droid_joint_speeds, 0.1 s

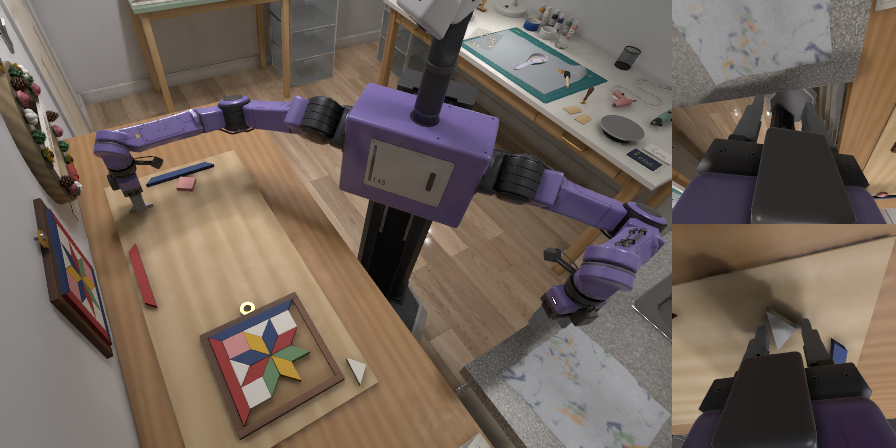R joints 147 112 44 74 32 115 149, 311 -717 31, 0 0 -100, -62 -79 0, 47. L joints 139 104 61 133 -28 -144 122, 330 390 187, 0 0 -100, 53 -85 0, 55. Torso joints 751. Base. Camera 863 53 934, -61 -18 -77, -36 93 7

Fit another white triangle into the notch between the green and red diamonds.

[0.02, -0.02, -0.03, -0.03, 0.02, 0.00, -0.01, 0.92, 0.00, 0.00, 0.00, 0.00, 0.00, 0.00, 0.00, 0.41, 0.000, 0.000, 0.000, 0.00]
